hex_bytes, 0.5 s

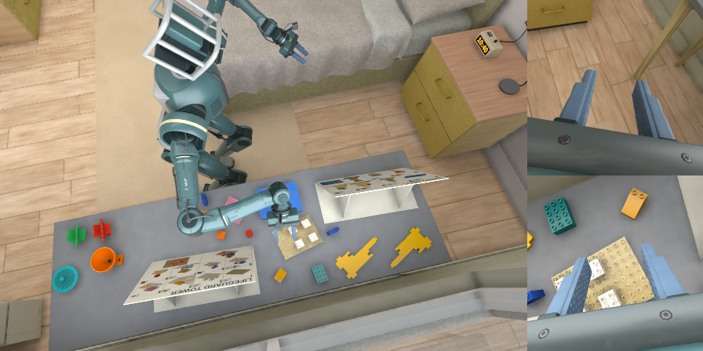R 62 1103 177, 12 80 -59, -99 5 -14, 53. L 170 1078 1007, 78 57 -26, -31 -1 -95, 39. Base. Camera 1256, -2 93 36, 100 2 0

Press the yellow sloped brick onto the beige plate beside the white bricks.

9008BBB64523811B7183D800800800800800800A49800800800
